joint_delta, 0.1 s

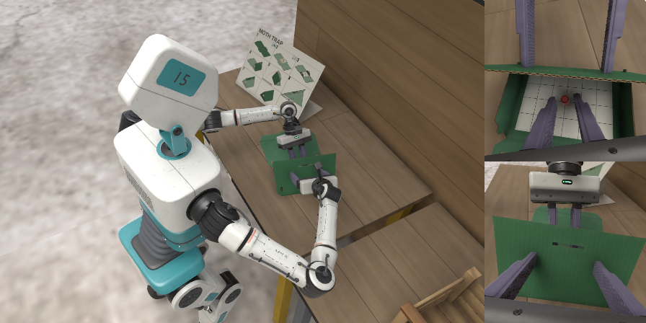R joints 47 59 -56 106 -84 41 -34, 527 -138 81, 39 72 -57, 88 -48 0, 100. L joints 65 -3 -48 45 -107 85 -69, 551 -92 31, -14 -54 -83, -97 25 0, 31. Torso joints 318. Base. Camera -267 -747 1284, 40 51 -76, 78 -63 -1

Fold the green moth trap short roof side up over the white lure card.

R500499500499500501500500 L487544510579486512579500 B500500500
